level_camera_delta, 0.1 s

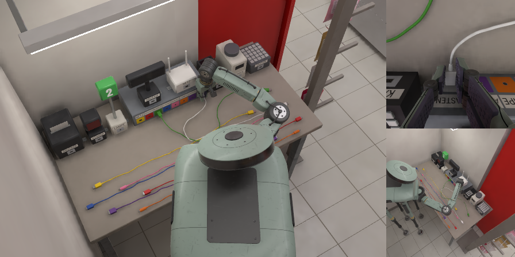R 30 1727 1296, -8 99 14, -87 0 -49, 16. Base. Camera 1771, -1 84 54, 100 1 0

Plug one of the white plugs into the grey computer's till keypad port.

R502499496499500500485
